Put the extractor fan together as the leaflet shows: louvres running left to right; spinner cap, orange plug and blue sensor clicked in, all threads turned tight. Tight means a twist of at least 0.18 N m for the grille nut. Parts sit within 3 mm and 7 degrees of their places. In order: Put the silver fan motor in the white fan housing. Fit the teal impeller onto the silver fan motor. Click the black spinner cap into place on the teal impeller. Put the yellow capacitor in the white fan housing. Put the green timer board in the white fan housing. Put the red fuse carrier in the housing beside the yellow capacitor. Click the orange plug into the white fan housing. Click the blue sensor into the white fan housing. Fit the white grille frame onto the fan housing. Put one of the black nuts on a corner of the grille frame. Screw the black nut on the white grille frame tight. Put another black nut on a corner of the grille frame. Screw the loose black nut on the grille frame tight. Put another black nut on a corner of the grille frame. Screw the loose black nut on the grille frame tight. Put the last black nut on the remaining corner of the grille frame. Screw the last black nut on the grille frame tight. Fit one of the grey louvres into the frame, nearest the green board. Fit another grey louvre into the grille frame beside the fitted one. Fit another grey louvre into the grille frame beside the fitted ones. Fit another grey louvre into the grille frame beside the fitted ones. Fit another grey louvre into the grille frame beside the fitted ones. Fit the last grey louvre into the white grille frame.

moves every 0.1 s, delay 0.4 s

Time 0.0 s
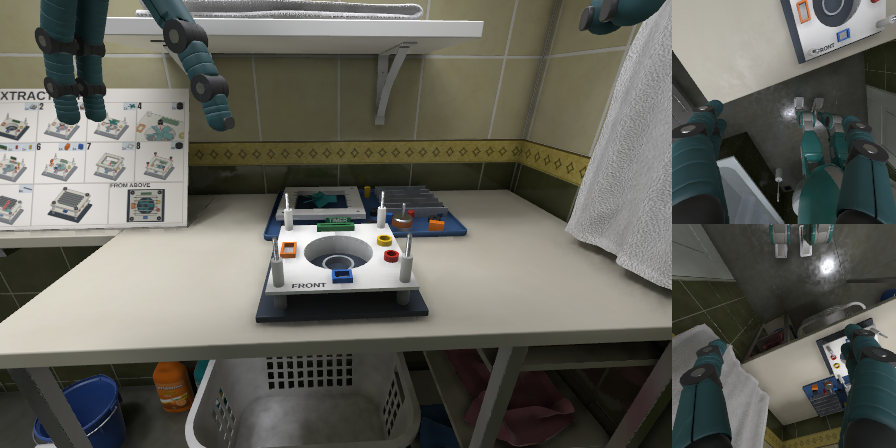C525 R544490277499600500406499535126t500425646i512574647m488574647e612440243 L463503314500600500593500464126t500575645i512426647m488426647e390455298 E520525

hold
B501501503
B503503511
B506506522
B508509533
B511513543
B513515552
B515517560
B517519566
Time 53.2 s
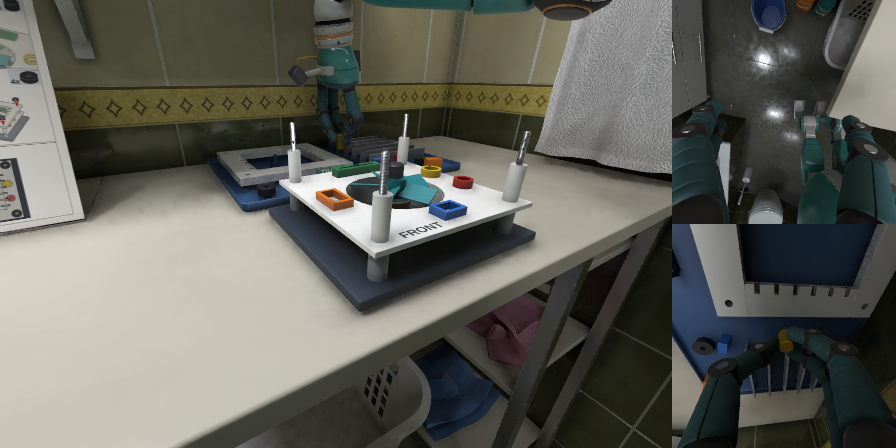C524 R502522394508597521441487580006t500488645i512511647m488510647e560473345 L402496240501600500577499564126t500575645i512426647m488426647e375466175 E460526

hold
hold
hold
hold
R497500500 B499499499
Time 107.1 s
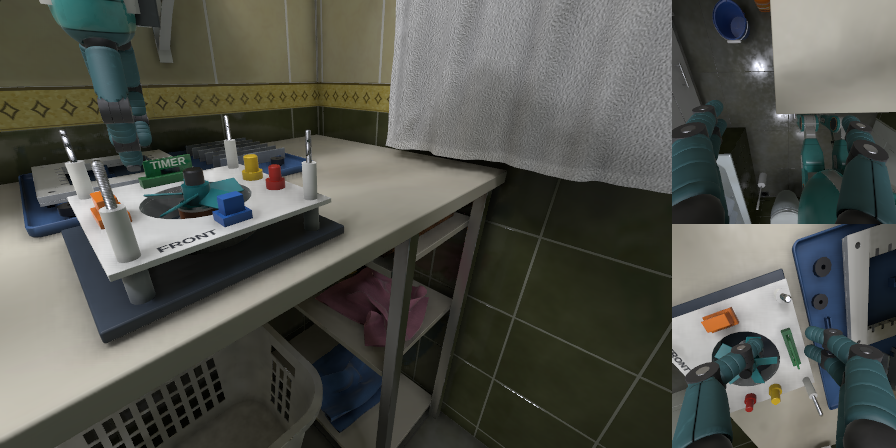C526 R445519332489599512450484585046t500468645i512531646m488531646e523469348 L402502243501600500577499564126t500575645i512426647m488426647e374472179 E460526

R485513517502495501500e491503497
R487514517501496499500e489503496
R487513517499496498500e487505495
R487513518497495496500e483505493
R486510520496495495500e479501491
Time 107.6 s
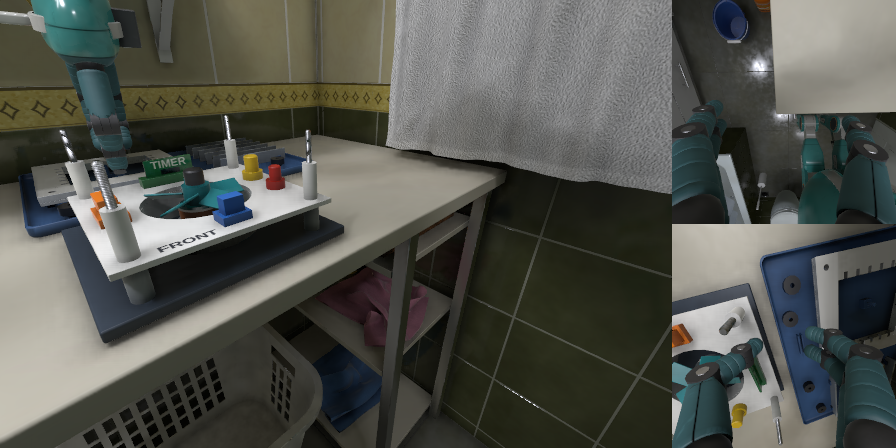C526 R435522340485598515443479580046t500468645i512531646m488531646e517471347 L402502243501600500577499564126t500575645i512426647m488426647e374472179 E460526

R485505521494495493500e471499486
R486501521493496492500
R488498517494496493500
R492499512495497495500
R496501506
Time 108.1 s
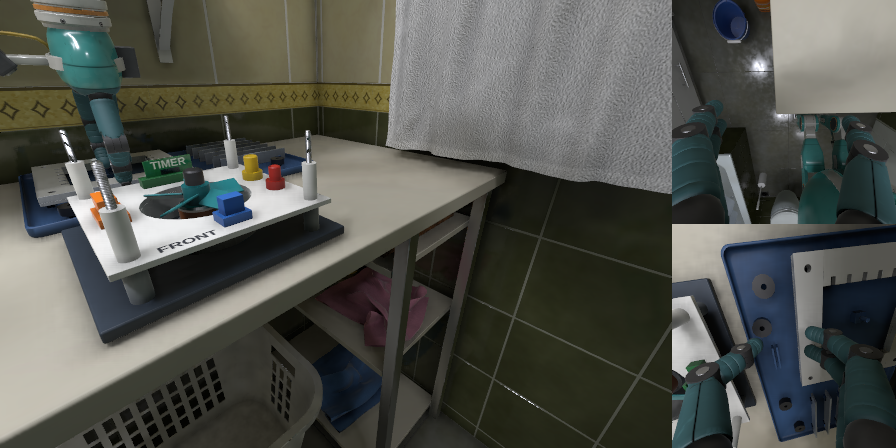C526 R427529350489599510436485575046t500468645i512531646m488531646e508473343 L402502243501600500577499564126t500575645i512426647m488426647e374472179 E460526

R499503502
R500503501
R500503501
hold
hold
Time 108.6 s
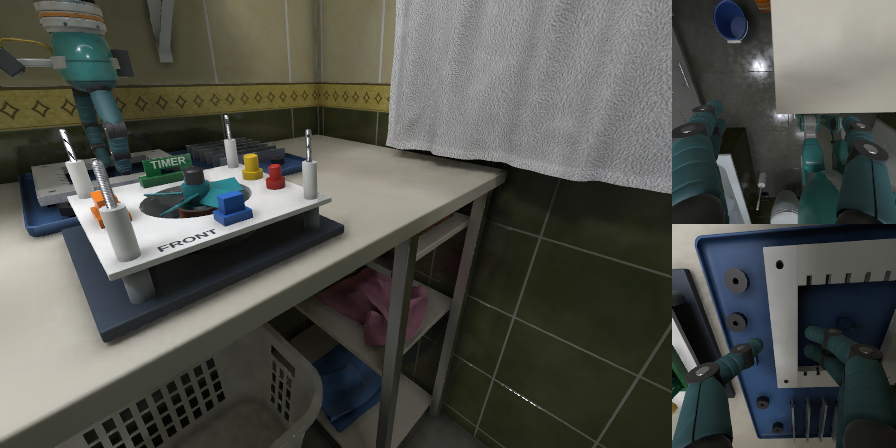C526 R422529357500600500430500572046t500468645i512531646m488531646e493471334 L402502243501600500577499564126t500575645i512426647m488426647e374471179 E460526

hold
R501506500
R501512501
R500515501
R500513500
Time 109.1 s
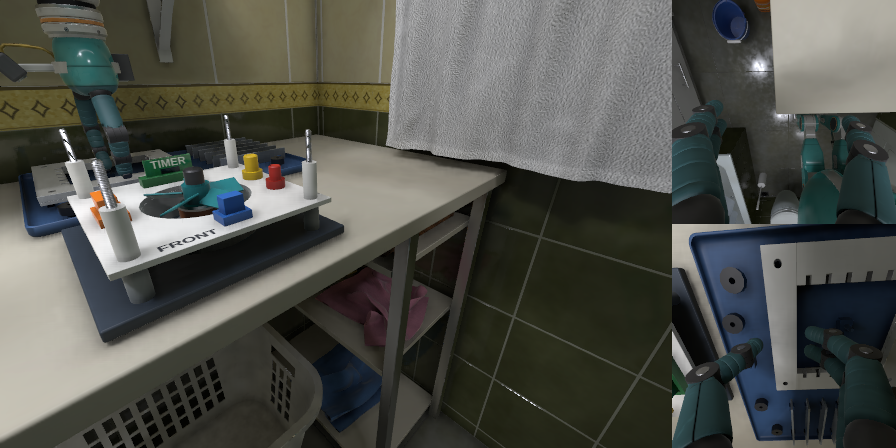C526 R422530358500600500430500572046t500468645i512531646m488531646e493472334 L402502243501600500577499564126t500575645i512426647m488426647e374472179 E460526

R500508500
hold
hold
Rt500503500i500496500m500496500
Rt500504500m500495500
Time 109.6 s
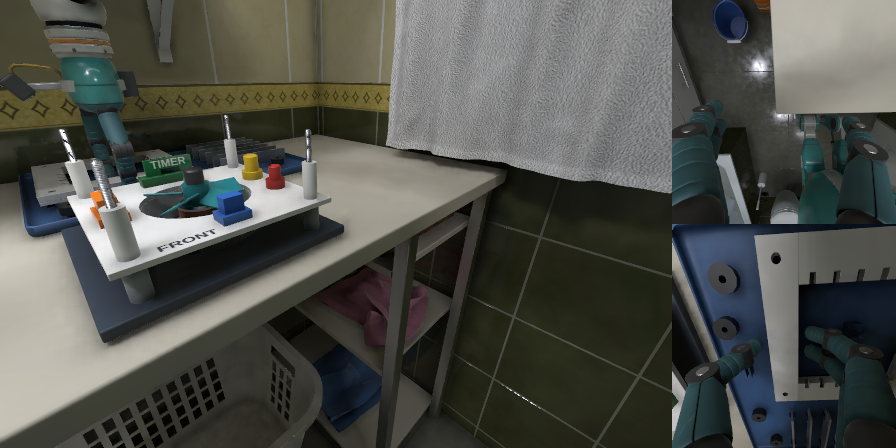C526 R422536358500600500430500572046t500468645i512531646m488531646e493475333 L402502243501600500577499564126t500575645i512426647m488426647e374471179 E460526

Rt500504500i500496500
Rt500504500i500496500m500495500
Rt500504500i500496500m500496500
Rt500504500i500496500m500495500
Rt500504500i500496500m500496500
Rt500499500i500496500m500499500
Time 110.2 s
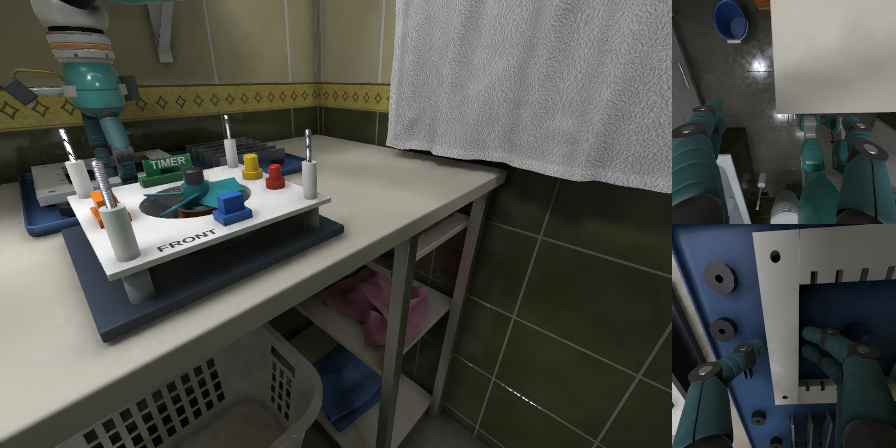C526 R422537358500600500430500572039t500471645i512528646m488527646e493475333 L402502243501600500577499564126t500575645i512426647m488426647e374471179 E460526

Ri500496500m500501500
Rt500506499i500497499m500495499
Rt500518494i500490497m500487496
Rt500528488i500482493m500480492
R500499500t500528487i500480492m500478491
R500495500i500479492
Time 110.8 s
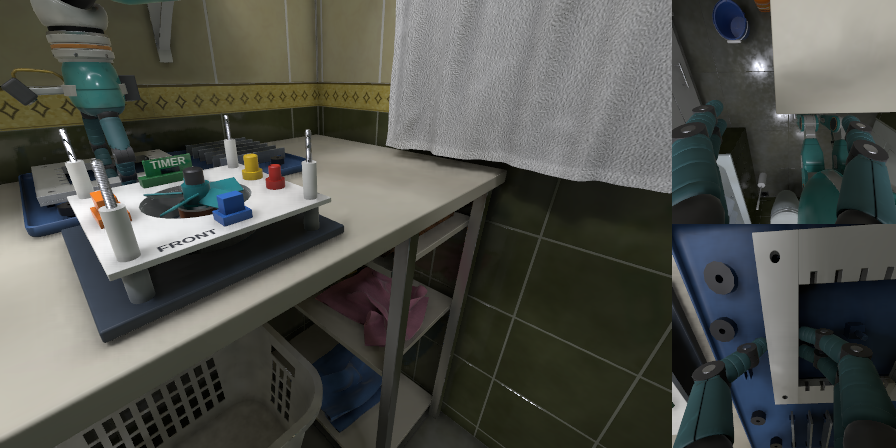C526 R422536358500600500430500572032t500474645i512522647m488523647e493475333 L402502243501600500577499564126t500575645i512426647m488426647e374472179 E460526

R500489500t500527488m500478492
R500486500
R500485499501500501500
R502488498504500504500
R505490497509500507500
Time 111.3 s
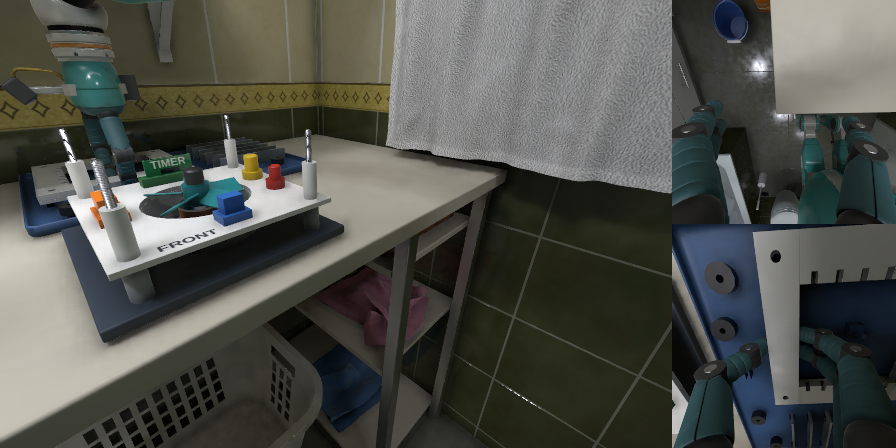C526 R422536358500600500430500572027t500477644i512521646m488521646e493475333 L402502243501600500577499564126t500575645i512426647m488426647e374471179 E460526

R507493496512500511500e538497523
R508494494513500513500e539496521
R509490493514499513500t500525489i500478491m500476490
R509484492513499512500
R508477493509500510500
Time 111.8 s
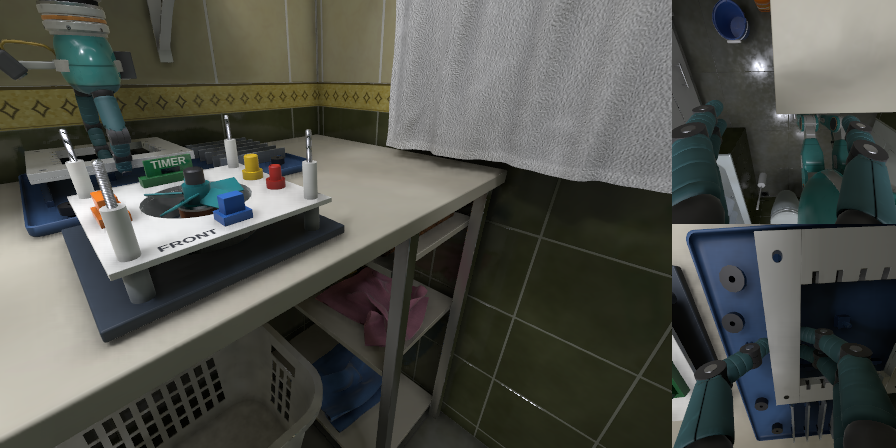C526 R423529357495600507431491571027t500478644i512522646m488522647e500472338 L402502243501600500577499564126t500575645i512426647m488426647e374472179 E460526

R509475493506500506500
R510475492
R511476491500499500500
R512479490498499498500
R515482488496500497500
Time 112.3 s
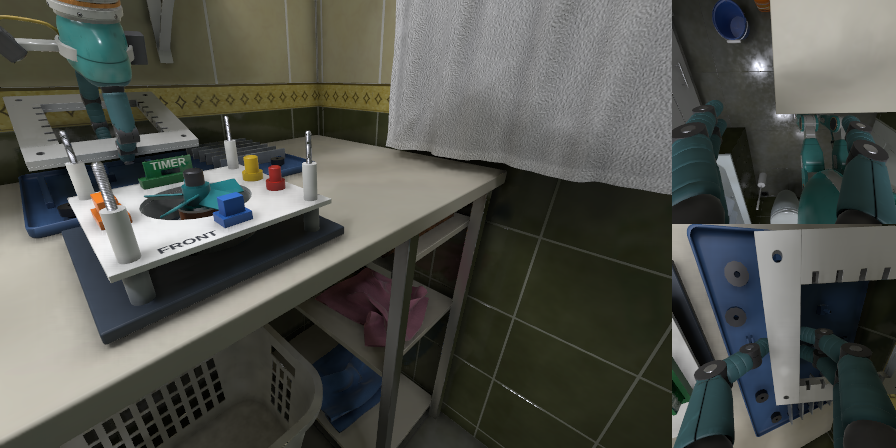C526 R427522354473592529436461566027t500478644i512522646m488522647e518470347 L402502243501600500577499564126t500575645i512426647m488426647e374472179 E460526

R517485486495500496500
R518487484495500495500e506489501
R518489483495500494500e506490501
R519492483495500495500e507492501
R519494483495500496500
